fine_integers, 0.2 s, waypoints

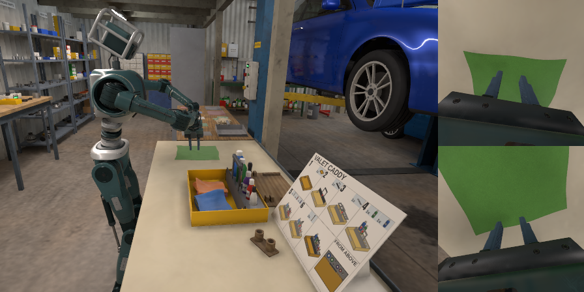R 431 77 66, 6 4 -100, 99 -15 5, 36. L 443 282 71, 3 1 -100, 98 -21 3, 36. Base. Camera 306 -1448 588, 17 93 -31, 99 -16 4
43092,7743,6630,23726,20455,1053,3599,44325,28208,7119,24371,19598,417,3627,0,0,0

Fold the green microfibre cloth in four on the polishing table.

44241,7609,6532,22651,21700,72,3599,45476,28135,7019,22853,21540,-31,3627,-3,20,0
